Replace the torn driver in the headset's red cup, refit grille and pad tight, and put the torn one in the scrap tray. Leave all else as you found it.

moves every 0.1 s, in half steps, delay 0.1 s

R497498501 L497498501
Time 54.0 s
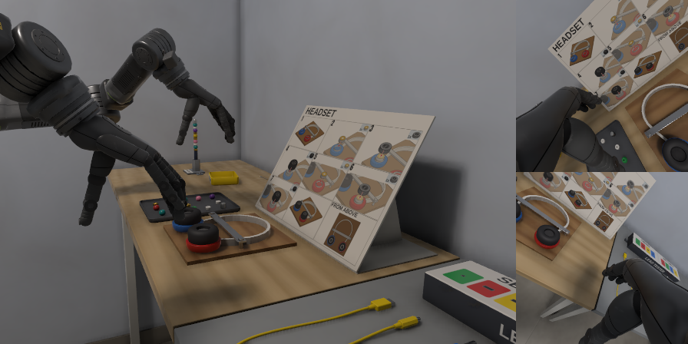C512 R456540384500600500594500535096t515488623i521606624m504606625r487607622l472604602e397467309 L469527482500600500406500465096t515512623i521394624m504394625r487393622l472396602e394511523

hold
R499496497
R501494492503504499500
R503492484503506497500
R506492476503508497500
R506492470505508498500
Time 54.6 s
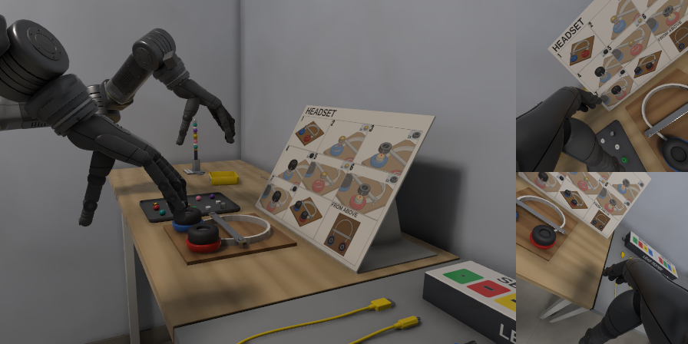C512 R457539381501600502595498532096t515488623i521606624m504606625r487607622l472604602e395469306 L469527482500600500406500465096t515512623i521394624m504394625r487393622l472396602e394511523

R508492466507510499500e479538467
R508494466509512500500e480546465
R507496468509512500500e484552467
R506500470511510500500e484560467
R504502476511508500500e488566467
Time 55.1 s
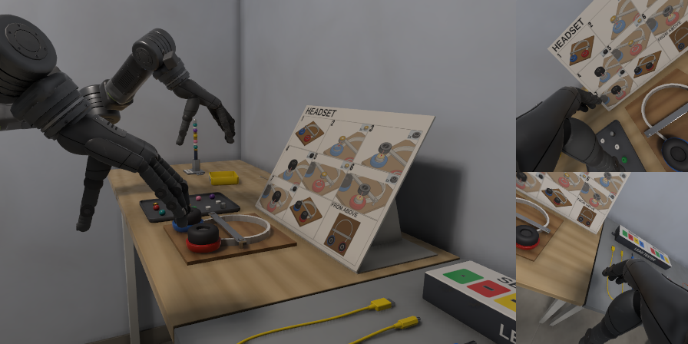C512 R459539373502599510597496523096t515488623i521606624m504606625r487607622l472604602e390481297 L469527482500600500406500465096t515512623i521394624m504394625r487393622l472396602e394511523

R503508484512506503500e496574470
R502512494511502505500e506578476
R502516505513498506500e513582484
R501514518511494505500e522582490
R500514530511490505500e533582499
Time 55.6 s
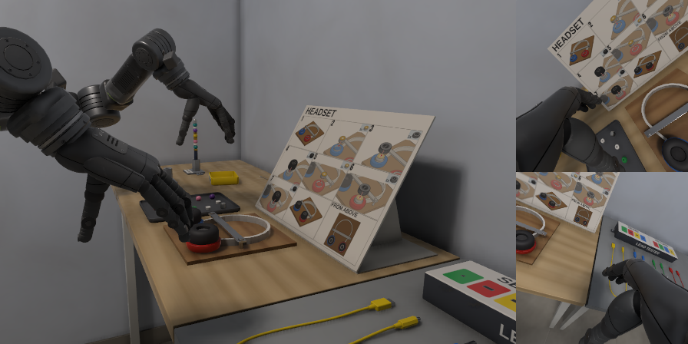C512 R460542373499598521598497521096t515488623i521606624m504606625r487607622l472604602e392500292 L469527482500600500406500465096t515512623i521394624m504394625r487393622l472396602e394511523

R499514543507486503500e544574508
R498510554506482502500e553568514
R496506559504480502500e556556522
R495500567500478500500e564546532
R494496569496476498500e567530538
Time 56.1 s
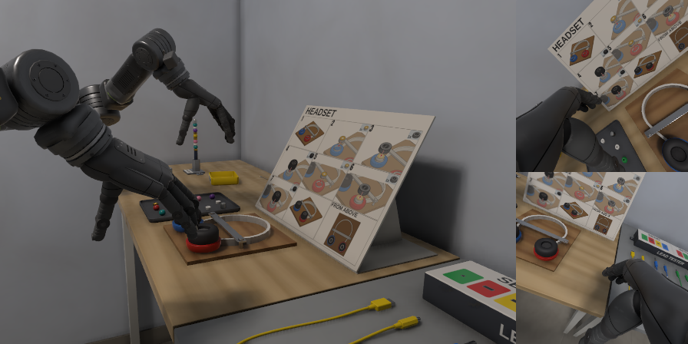C512 R460545386493597524593498536096t515488623i521606624m504606625r487607622l472604602e404516297 L469527482500600500406500465096t515512623i521394624m504394625r487393622l472396602e394511523

R491492570493474497500e569520543
R489490565492474494500e560506542
R488486562490474493500e558496543
R489486556488476493500e555492544
R488484552486478492500e551484544
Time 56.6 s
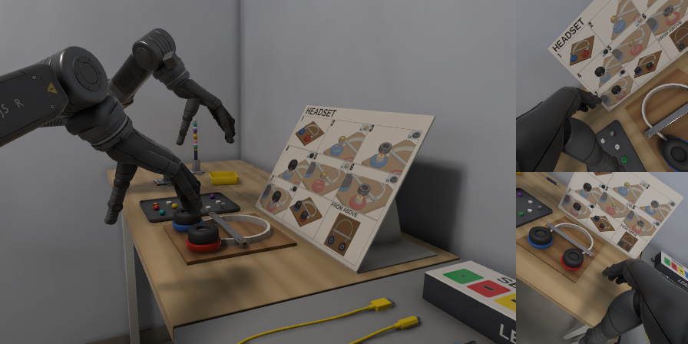C512 R458543402493599513582498557096t515488623i521606624m504606625r487607622l472604602e420517307 L469527482500600500406500465096t515512623i521394624m504394625r487393622l472396602e393511523

R487486545486482492500e545484541
R489484536487484490500e535478535
R490490528488486493500e528480530
R491488525491488492500e522480525
R494490519492492494500e518486519
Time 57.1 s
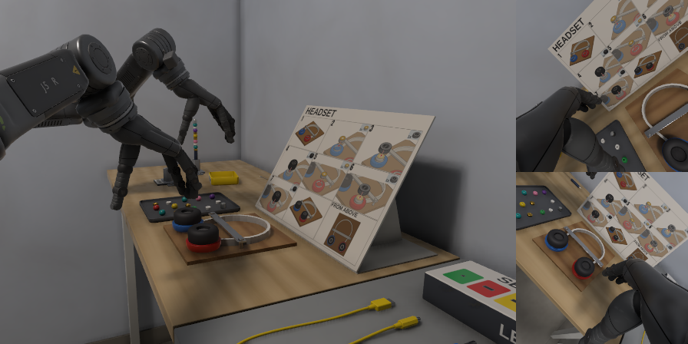C512 R456540410499600502574499567096t515488623i521606624m504606625r487607622l472604602e429512316 L469527482500600500406500465096t515512623i521394624m504394625r487393622l472396602e394511523

R494492513493494495500e513488516
hold
hold
hold
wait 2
R497496503
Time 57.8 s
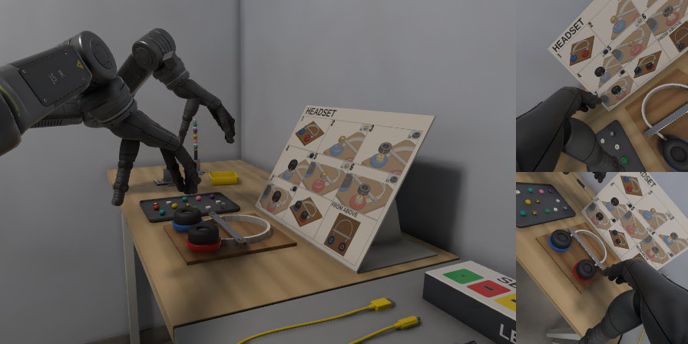C512 R456540411500600500573500568096t515488623i521606624m504606625r487607622l472604602e430511318 L469527482500600500406500465096t515512623i521394624m504394625r487393622l472396602e394511523

R495494502
hold
hold
hold
B501501498
B508507491
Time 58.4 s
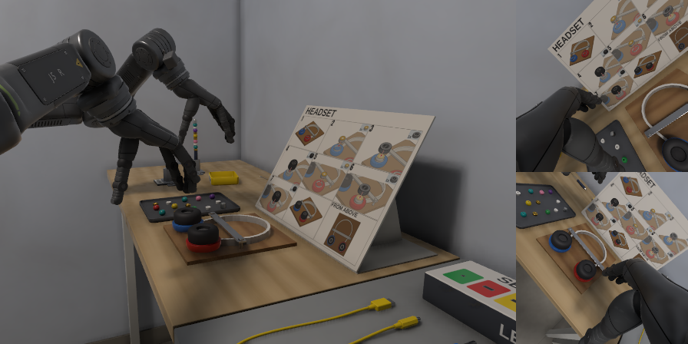C512 R456539411500600500573500568096t515488623i521606624m504606625r487607622l472604602e430511318 L469527482500600500406500466096t515512623i521394624m504394625r487393622l472396602e394511523

B520518478
B532528465
B541535456
B545538452
B544537453
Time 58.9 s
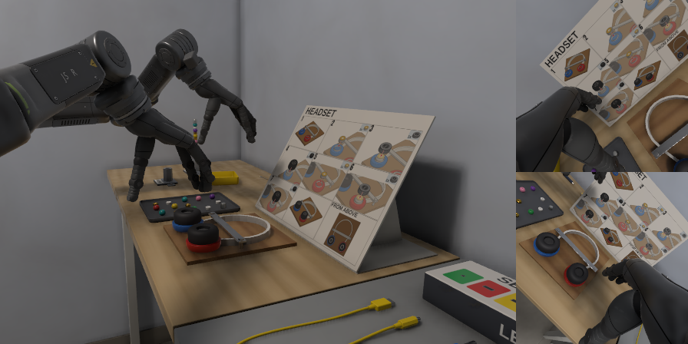C512 R465539415500600500581500559096t515488623i521606624m504606625r487607622l472604602e429511325 L487527484500600500403500477096t515512623i521394624m504394625r487393622l472396602e417511534

B537531459
R494496493 B527523470
B515512483
hold
hold
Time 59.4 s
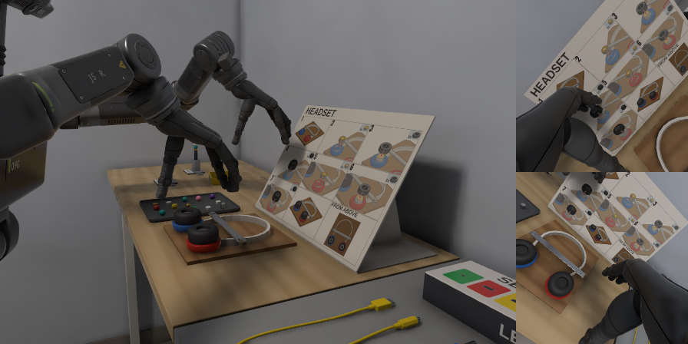C512 R472539416500600500586500551096t515488623i521606624m504606625r487607622l472604602e427511330 L501527482500600500401500486096t515512623i521394624m504394625r487393622l472396602e436511539

hold
hold
hold
hold
hold
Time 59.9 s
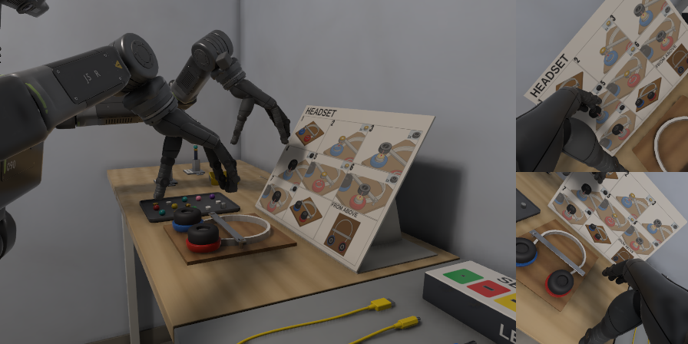C512 R472539416500600500586500551096t515488623i521606624m504606625r487607622l472604602e427511330 L501528482500600500401500486096t515512623i521394624m504394625r487393622l472396602e435511539

hold
hold
hold
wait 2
Ri501500500r500489501l500498501
Ri502500500m501500500r500458494l502476507
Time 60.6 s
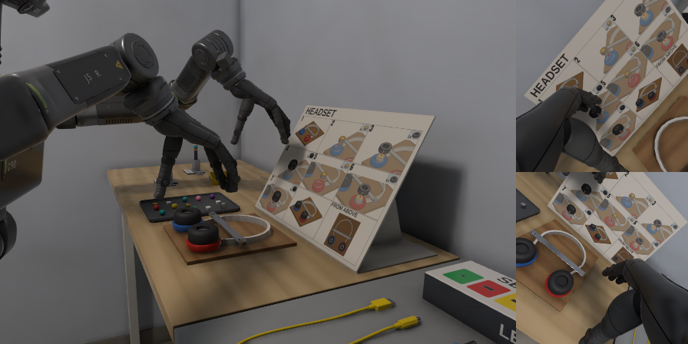C512 R472539416500600500586500551096t515488623i521606624m504606625r487605622l472604602e427511330 L501527482500600500401500486096t515512623i521394624m504394625r487393622l472396602e435511539

Rm502500500r502436467l506446496
Ri502500500m502500500r503448447l507438468
Rr502477454l504461454
Rr501497475l502488462
Rr500500493
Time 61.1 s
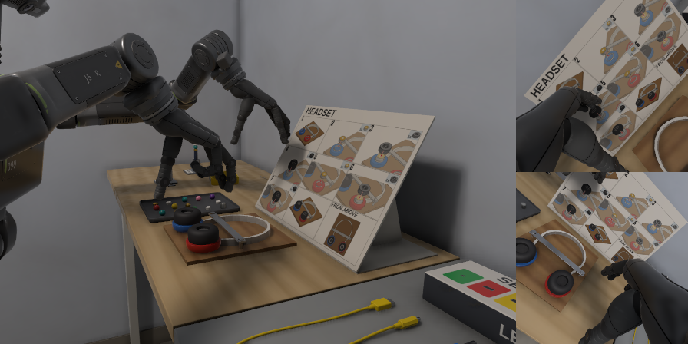C512 R472539416500600500586500551096t515488623i524605624m506606625r490541569l478539565e427511330 L501527482500600500401500486096t515512623i521394624m504394625r487393622l472396602e435511539

Ri500498501r500499497
R497504516500496500500t500506501i500491501m500494500l500500498 L486494511500502500500
R498516539500492500500t500511501i500486501m500488500r500500499 L470490528500506500500
R501530568500488500500t500512501i500488500m500488500 L452486551500508500500
R501538588498484499500t500508500i500497499m500489500 L435484570500510500500
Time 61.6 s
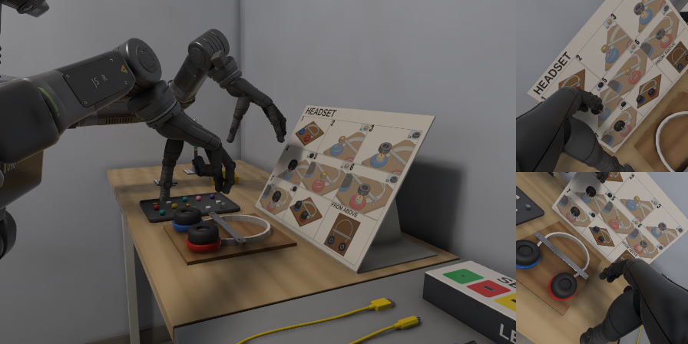C512 R472542422500600500584500555081t515498624i524592626m506596625r490540566l478539560e432512334 L496526486500600500401500489096t515512623i521394624m504394625r487393622l472396602e433512544

R501546583498484499500t500506500i500497500m500495500 L418484582500512500500
R499552558500484500500t500502500i500499500m500499500 L407486593500514500500
R498540530t500515500i499491500m500494499r500500498l501500498 L402490595499514502500
R498520510501496498500t500502500i500499500m500499500r500500499l501500500 L401492597499514502500e399510596
Rt500513500i500494500m500493500r500500499l501500499 L402500595499514502500
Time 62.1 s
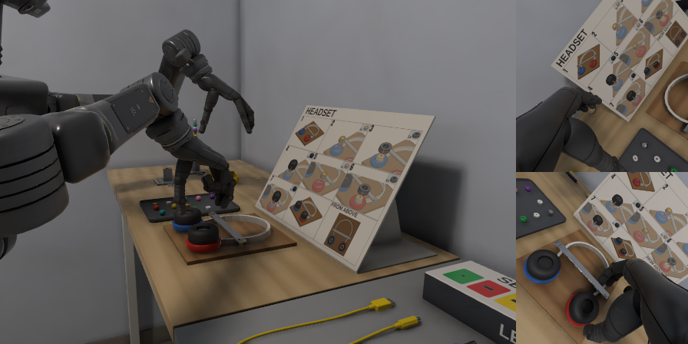C512 R473552435500600500578500563062t515510624i523586625m506588625r490540565l479539559e439517342 L474524509500600500400500500096t515512623i521394624m504394625r487393622l472396602e414515567

Rt500494500i500503500m500501500r500500501l500500501 L405506594500514500500
Rt500495500 L416514583499512502500
Ri500504500 L430518572499512502500
L447526551499512502500
L463530534500510500500
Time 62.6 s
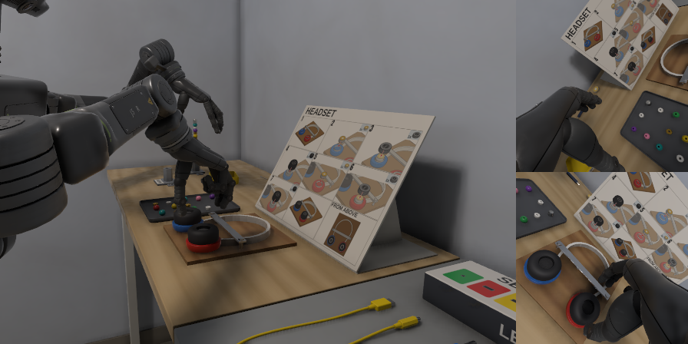C512 R473552435500600500577500563069t515505625i523589625m506589625r490540566l479539560e439517342 L455528528500600499401500511096t515512623i521394624m504394625r487393622l472396602e386518583

L480524515500506500500
L491512505
hold
hold
R498498499
hold
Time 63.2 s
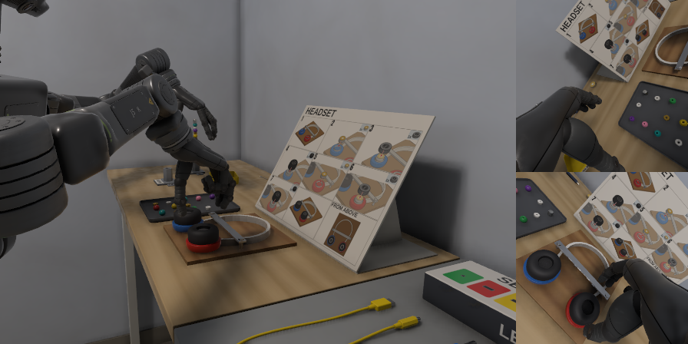C512 R473553435500600500577500563069t515504625i523589625m506589625r490540566l479539560e439517342 L453531530500600499401500514096t515512623i521394624m504394625r487393622l472396602e379518584

hold
R499498497 L498496499
hold
L496496498
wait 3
R498526499
R498554499t500503500i500497500m500497500
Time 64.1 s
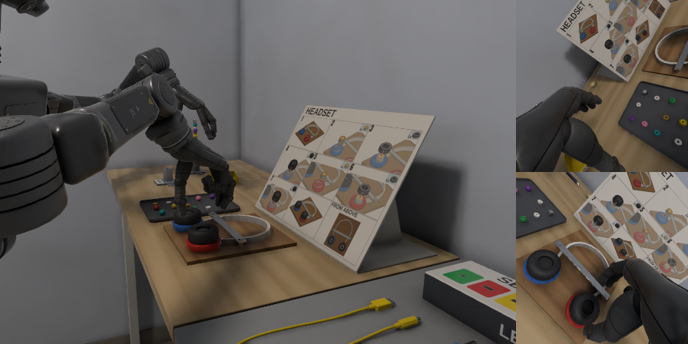C512 R473554435500600500578500563069t515504624i523589625m506589625r490540566l479539560e439518342 L453531530500600499401500514096t515512623i521394624m504394625r487393622l472396602e379518584

R498564499t500505500i500495500m500495500e495526496
R499550497
R499528497t500504500i500495500m500495500
R498510499t500504500i500495500m500495500
Rt500504500i500495500
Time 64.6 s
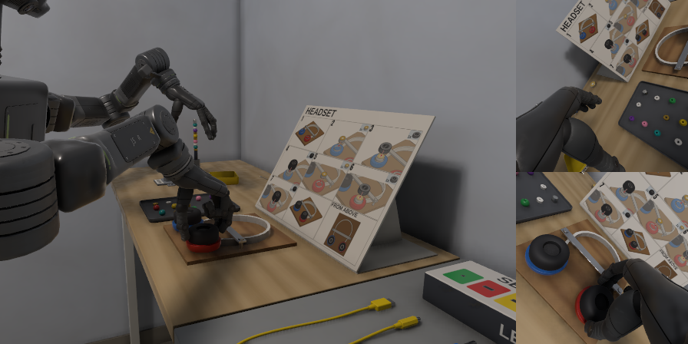C512 R473565435500600500577500563058t515509624i523582625m506582625r490540566l479539560e438522342 L453531530500600499401500514096t515512623i521394624m504394625r487393622l472396602e380518584

Rt500499500i500495500m500495500
Ri500495500m501500500
R498496499t501510499m500496499l500500499
R499490497t503536492i499485497m500485496r500501498l500500498
R499484497t505556480i498474494m499475492r500500497l501500497
